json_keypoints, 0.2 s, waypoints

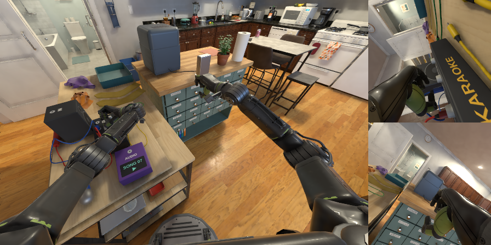R 649 -120 248, 56 31 -76, 70 30 64, 16, tips 17 25 106, 17 69 108, 6 43 74, -10 40 66, -21 39 60. L 593 397 108, -46 82 -35, -84 -52 -13, 14, tips 17 -27 106, 17 -67 108, 6 -44 76, -10 -40 66, -21 -39 60. Base. Camera 105 -7 577, 69 -6 -72, -8 -100 0
{"right": {"points": [581.8, -157.6, 340.1, 636.9, -125.4, 236.9, 662.1, -114.6, 260.0], "thumb": [17.3, 25.3, 106.4], "index": [16.9, 68.9, 108.0], "middle": [6.5, 43.3, 73.7], "ring": [-9.8, 40.1, 65.8], "little": [-21.5, 38.7, 59.8]}, "left": {"points": [648.1, 298.6, 150.3, 579.2, 387.8, 105.8, 607.6, 405.5, 110.1], "thumb": [17.3, -26.8, 106.3], "index": [17.4, -67.3, 108.0], "middle": [6.0, -43.8, 76.0], "ring": [-10.0, -39.8, 65.6], "little": [-21.2, -39.0, 59.8]}, "base": [0.0, 0.0, 0.000]}

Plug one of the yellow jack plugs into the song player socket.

{"right": {"points": [588.1, -154.4, 340.6, 642.8, -122.1, 237.3, 668.0, -111.1, 260.3], "thumb": [17.3, 25.2, 106.4], "index": [17.0, 69.5, 108.4], "middle": [6.5, 43.3, 73.8], "ring": [-9.8, 40.1, 65.5], "little": [-21.3, 38.6, 59.8]}, "left": {"points": [633.1, 292.5, 169.5, 573.1, 385.7, 120.5, 603.6, 400.6, 123.3], "thumb": [17.5, -26.3, 106.3], "index": [17.3, -67.2, 108.0], "middle": [5.9, -43.7, 74.6], "ring": [-10.0, -39.9, 65.8], "little": [-21.2, -39.1, 59.6]}, "base": [0.0, 0.1, 0.000]}
